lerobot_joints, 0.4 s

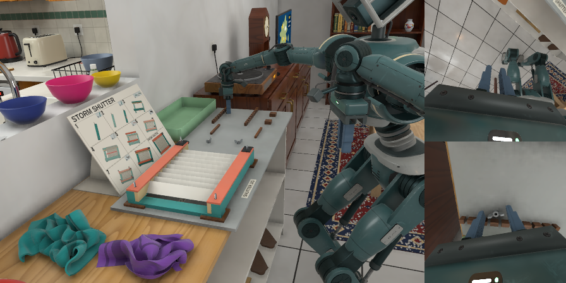R joints 82 70 -104 42 -76 74 -24, 414 -674 34, 0 0 -100, 10 99 0, 46. L joints 105 90 -75 138 -67 110 -132, 255 330 253, 0 0 -100, -8 -100 0, 18. Torso joints 307. Base. Camera 613 1101 616, -6 -92 -39, -100 8 -5
{"right_j1.pos": 82.2, "right_j2.pos": 69.9, "right_j3.pos": -104.1, "right_j4.pos": 41.9, "right_j5.pos": -75.6, "right_j6.pos": 74.0, "right_j7.pos": -24.0, "right_grip.pos": 42, "left_j1.pos": 104.6, "left_j2.pos": 89.9, "left_j3.pos": -74.6, "left_j4.pos": 137.6, "left_j5.pos": -66.6, "left_j6.pos": 109.6, "left_j7.pos": -132.5, "left_grip.pos": 16, "t1.pos": 307.3, "forward.pos": 0.0, "left.pos": 0.0, "turn_left.pos": 0.0}

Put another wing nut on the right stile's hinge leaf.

{"right_j1.pos": 81.4, "right_j2.pos": 69.5, "right_j3.pos": -104.0, "right_j4.pos": 41.2, "right_j5.pos": -75.0, "right_j6.pos": 73.4, "right_j7.pos": -24.3, "right_grip.pos": 42, "left_j1.pos": 104.6, "left_j2.pos": 89.9, "left_j3.pos": -74.6, "left_j4.pos": 137.7, "left_j5.pos": -66.6, "left_j6.pos": 109.6, "left_j7.pos": -132.4, "left_grip.pos": 16, "t1.pos": 307.3, "forward.pos": 0.1, "left.pos": -0.1, "turn_left.pos": 0.0}
